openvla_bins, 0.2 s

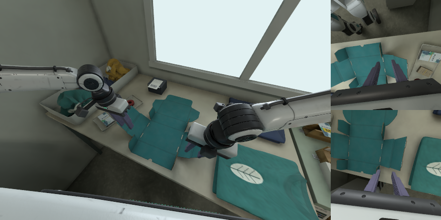R 111 164 434, -13 54 83, 91 39 -11, 42. L -184 68 519, 12 62 77, -92 -22 33, 42. Base. Head 7 49. Camera 578, 0 -66 -75

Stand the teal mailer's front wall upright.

101 141 133 127 143 116 84 147 144 130 139 118 138 84 128 128 128 128 128
